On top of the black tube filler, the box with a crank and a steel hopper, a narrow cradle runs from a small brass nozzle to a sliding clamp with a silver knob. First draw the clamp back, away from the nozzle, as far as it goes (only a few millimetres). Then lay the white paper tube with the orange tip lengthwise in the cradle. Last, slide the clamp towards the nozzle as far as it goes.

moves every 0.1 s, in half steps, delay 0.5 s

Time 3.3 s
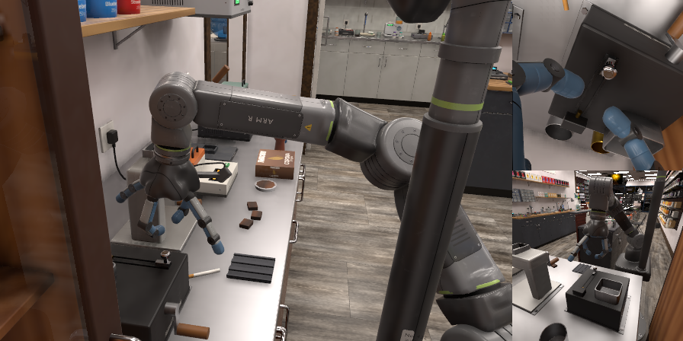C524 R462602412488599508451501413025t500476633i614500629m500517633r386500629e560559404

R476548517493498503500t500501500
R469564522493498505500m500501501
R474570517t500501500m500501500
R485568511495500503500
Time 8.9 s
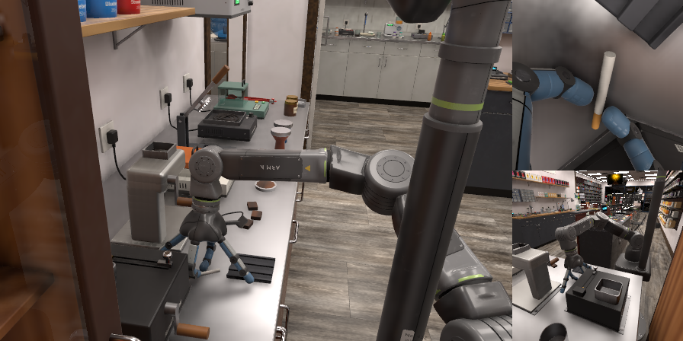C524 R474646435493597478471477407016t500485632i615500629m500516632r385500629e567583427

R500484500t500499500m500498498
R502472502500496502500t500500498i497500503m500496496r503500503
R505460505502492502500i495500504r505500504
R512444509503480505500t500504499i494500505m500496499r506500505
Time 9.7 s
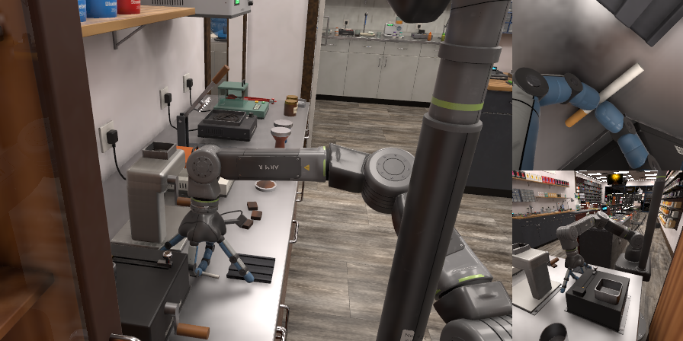C524 R474644435494598481472480406003t500490632i614500630m500509632r386500630e567581426

R517404506512434513500i496500503r504500503
R506424499510434512500
R498440491510434512500
R489454485512434513500
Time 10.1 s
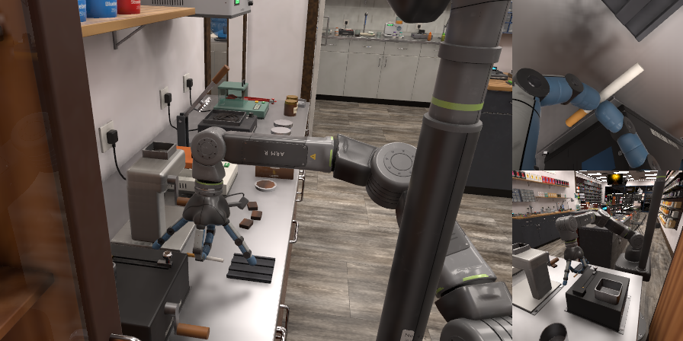C524 R477631437493598483491482402002t500491633i606500636m500509634r394500636e571576425

R483462482512432511500
R480470479514432511500
R476476477512434511500e480506498
R474480476512434511500e482508498
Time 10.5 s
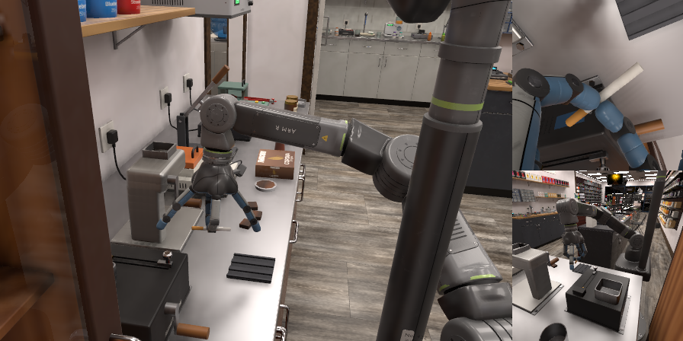C524 R480616438491599486529489405002t500491633i602500639m500509634r398500639e571573423

R471484473512434509500e478508497
R471488471514434509500e477506495
R469492471514434509500
R468494469515434507500
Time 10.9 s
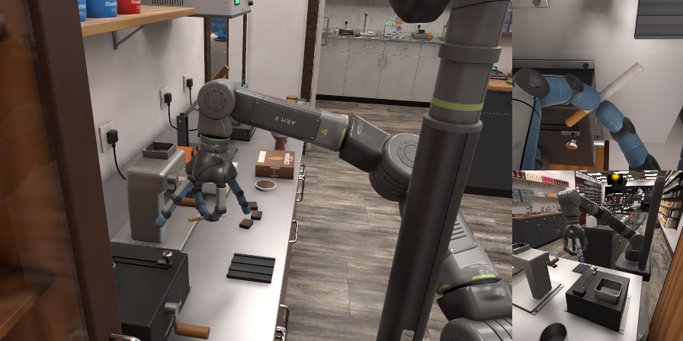C524 R477609435489599489564498423002t500491633i602500639m500509634r398500639e569573422

R465496470515434507500
R466496468515434507500
R466498468515434507500
R464498468515434505500
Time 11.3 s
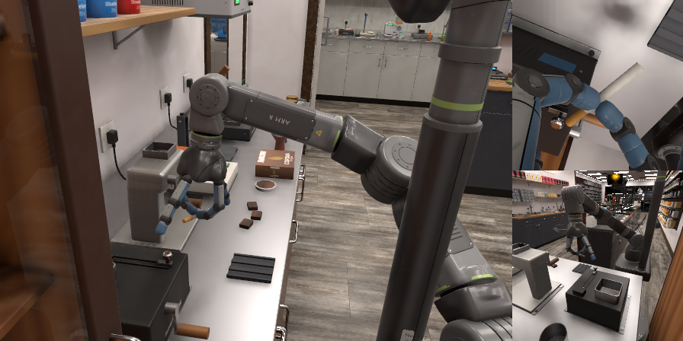C524 R472607431487599492588507453002t500491633i602500639m500509634r398500639e565574421

R464500468515434505500
R464500468515432505500
R464500468515432505500
R464498468518434504500
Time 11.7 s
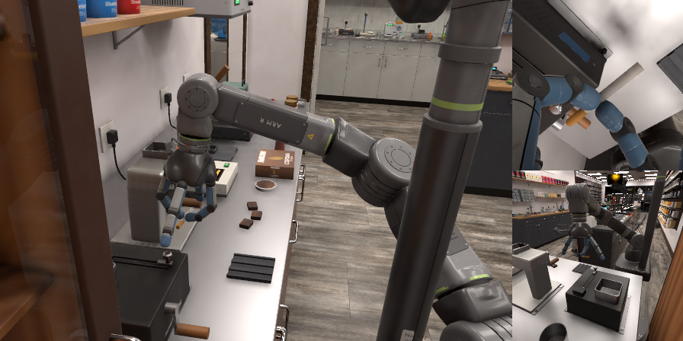C524 R467606426486599495599514491002t500491633i602500639m500509634r398500639e561575420

R464498468518434504500
R466500468518434504500
R466500468516434501500
R465502470516436501500
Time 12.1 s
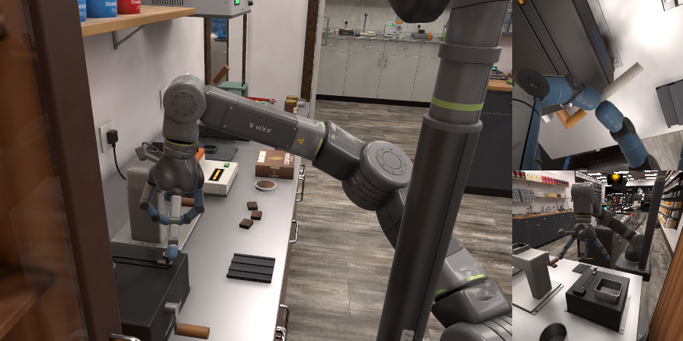C524 R461606420484599498594516530002t500491633i602500639m500509634r398500639e556576418

R467504472516438501500
R470508477516442501500
R473512482515444499500
R479522491513448499500
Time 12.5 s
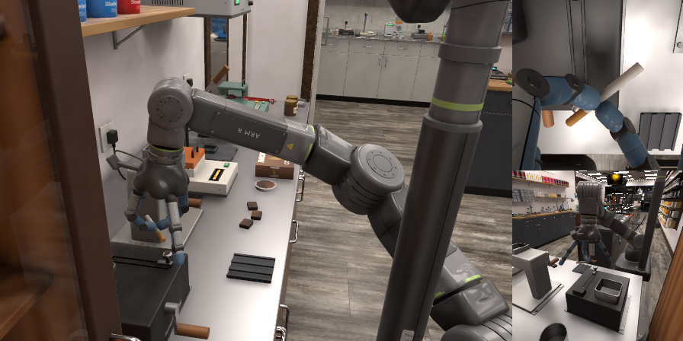C524 R455606415482598501575513565002t500491633i602500639m500509634r398500639e551576415

R484532501511452498500e487524505
R490540510509462498500
R495540515507470497500
R499528514504482499500
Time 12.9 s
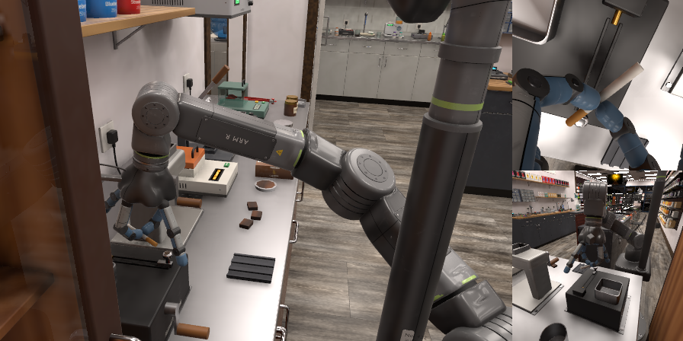C524 R449607410481598504544505590002t500491633i602500639m500509634r398500639e546578412

hold
hold
hold
hold
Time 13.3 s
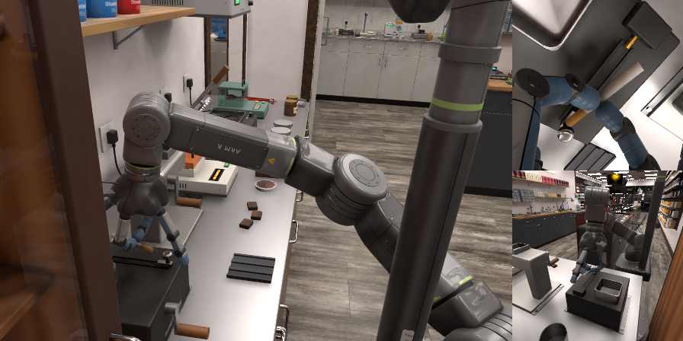C524 R447613411481598505521499598002t500491633i602500639m500509634r398500639e545581413

R500514498497500495500
R503526497495498493500
R503532497
R502528498
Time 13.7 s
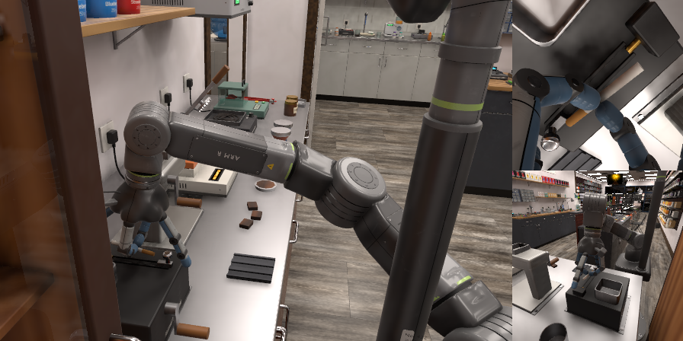C524 R447614412481598505517498599002t500491633i602500639m500509634r398500639e545582414

R500524500
R500520500
hold
R500506500
hold
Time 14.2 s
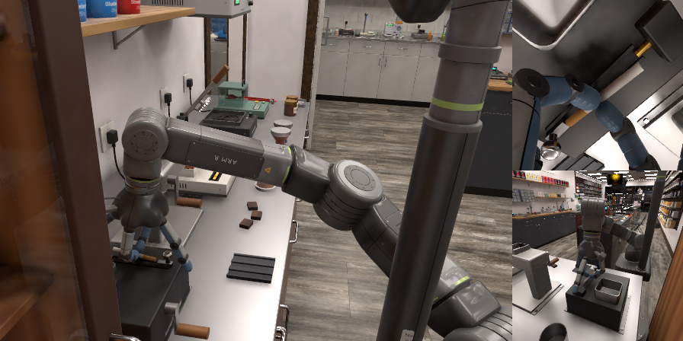C524 R447619412484599503516500599002t500491633i602500639m500509634r398500639e544584415

hold
hold
Rt500502498m500496497
R500500500t500501499m500499499
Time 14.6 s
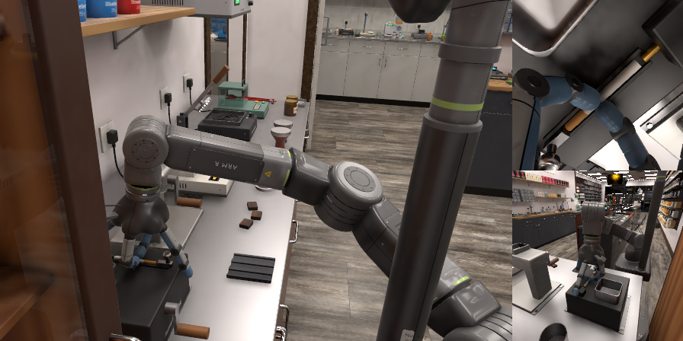C524 R447621412484599503516500599002t500491633i602500639m500509633r398500639e545585416

Rt500499500m500501500
R500498500m500502500
R500486500t500497500m500503500
R502470498500500502500t500496500i502500499m500504500r498500499
R509450498499500504500t500493500i507500495m500507500r493500495
R520440500i509500493r491500493
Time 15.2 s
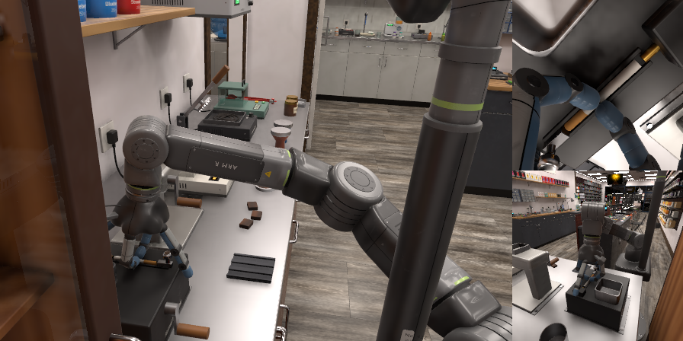C524 R447621412484599503516500599002t500491633i602500639m500509633r398500639e545585416

R544446503i505500496r495500496
R571462503i504500496r496500497
R593482506500502498500i504500497r496500497
R599496505r496500497e588494547
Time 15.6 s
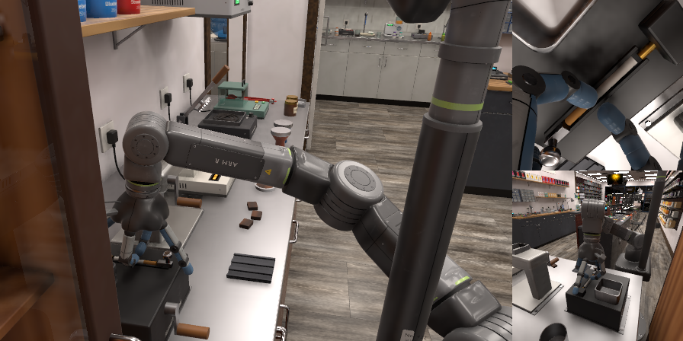C524 R447617412483599503516500599011t500486633i605500637m500513633r395500637e545583415

R581520505499500496500r496500496
R556538504i504500497r496500496
R524546503i504500496
R501540504i504500496
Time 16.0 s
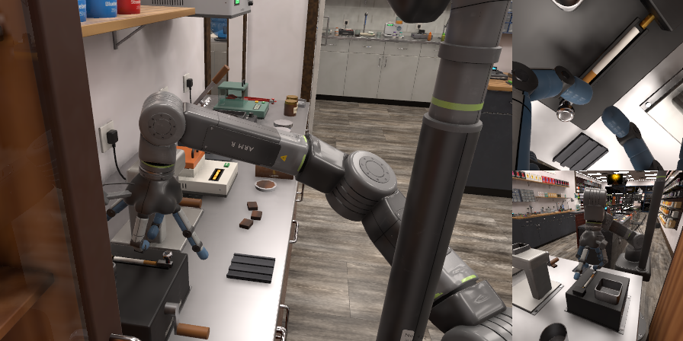C524 R457610412482598503516500599018t500483633i607500635m500517633r391500634e554579419

R485528505i503500497
R479514504
R477504503
R479500504
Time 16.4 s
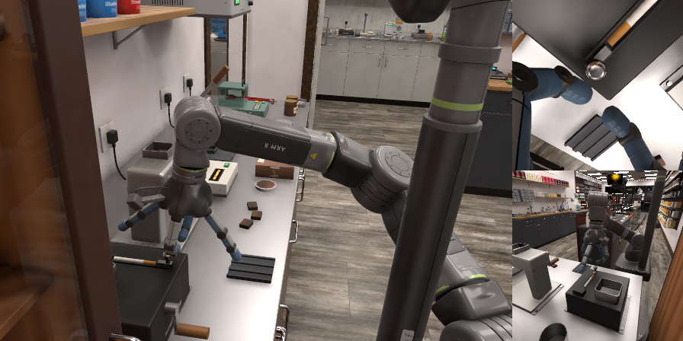C524 R468614413484599503516500599019t500483633i612500632m500517633r387500630e564580425

R485500503
hold
hold
hold
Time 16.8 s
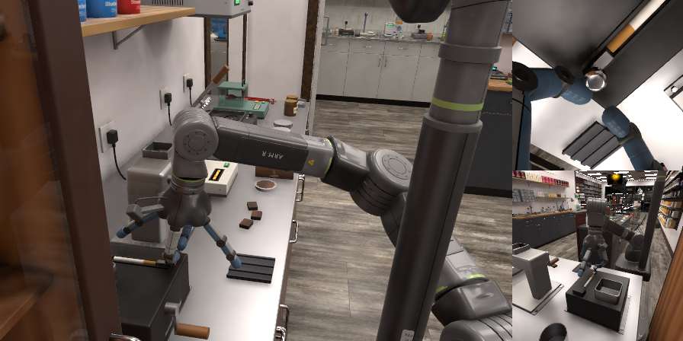C524 R465618414484599502516500599018t500483633i614500629m500517633r386500629e562582425

R506486499t500494500m500505499
R519470498t500486501m500511499
R532442495500502500500t500479501m500516501
R539422492t500482506m500518509
R542408493t500486512m500515512
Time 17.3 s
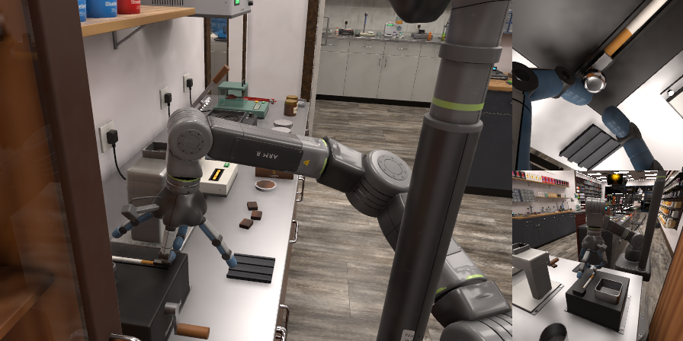C524 R465618414485599502515500599018t500483632i614500629m500517633r386500629e561582424

R541404492t500488511m500518511
R536414493t500486507m500519506
R530430494t500484503m500520503e518456475
R519456496t500482501m500519501e515466479
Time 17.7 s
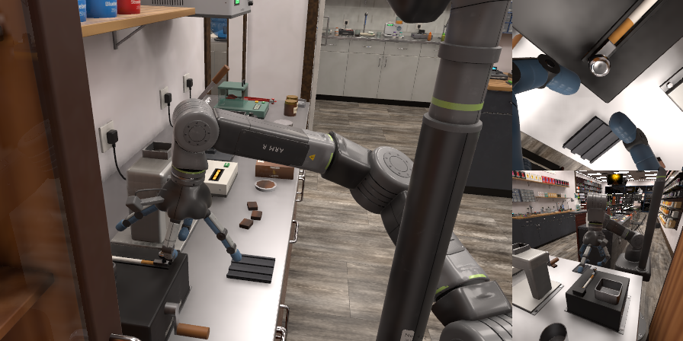C524 R469608413484599502516500599057t500462637i614500629m500535638r386500629e564578424

Rt500481500m500519500
R502494500t500482500m500518500
Rt500482500m500518500
Rt500487500m500515500
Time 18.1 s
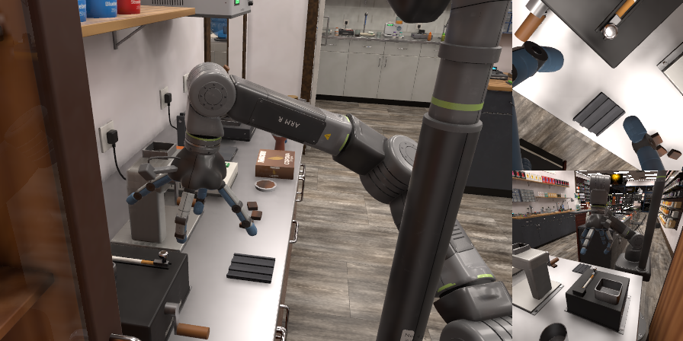C524 R475596412484599502516500599092t500447647i614500629m500554646r386500629e567572420

Rt500491500
Rt500495499
Rt500499500
hold
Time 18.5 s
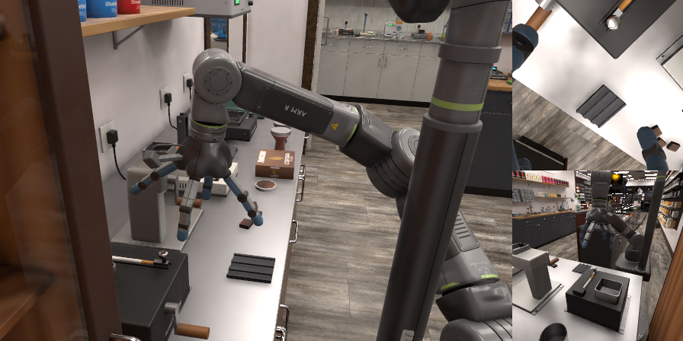C524 R476593412485599502516500599139t500423647i614500629m500577647r386500629e568569419

hold
hold
hold
hold
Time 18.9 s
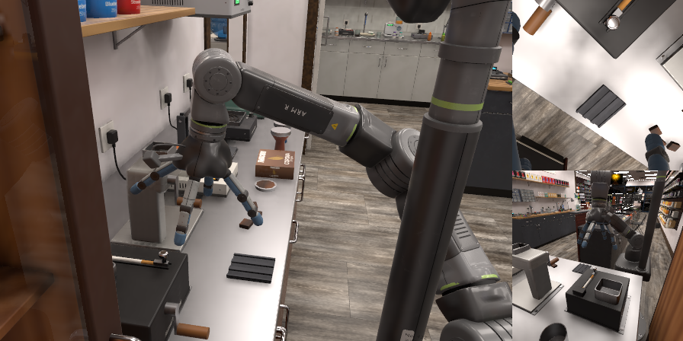C524 R476593412485599502516500599150t500414647i614500629m500587647r386500629e568569419

hold
hold
hold
hold
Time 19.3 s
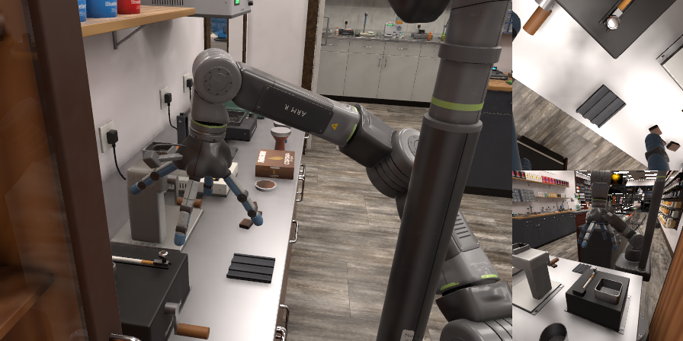C524 R476593412485599502516500599150t500414647i614500629m500587647r386500629e568569419

hold
hold
hold
hold
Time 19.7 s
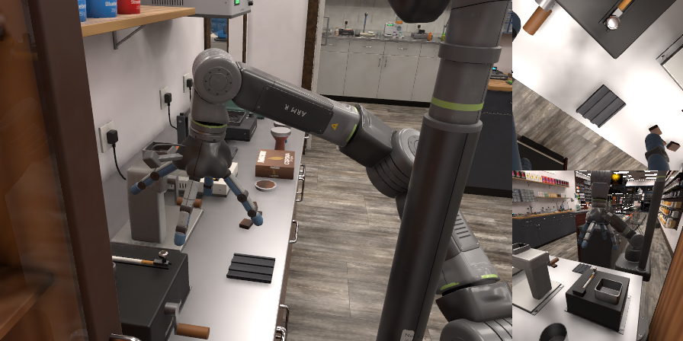C524 R476593412485599502516500599150t500414647i614500629m500587647r386500629e568569419

done
